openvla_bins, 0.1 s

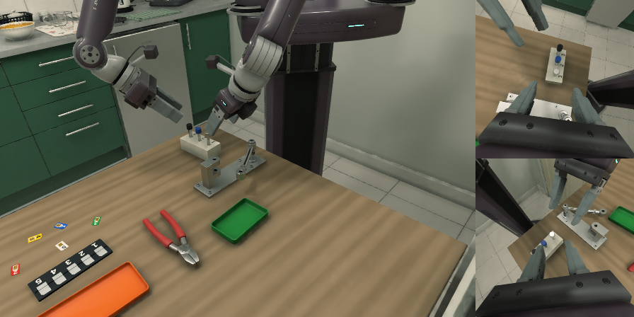R -152 -115 816, 72 49 50, 19 55 -81, 40. L -39 -87 815, -39 48 79, 66 -45 60, 68. Camera 1299, -5 -83 -56

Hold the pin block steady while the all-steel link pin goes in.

done
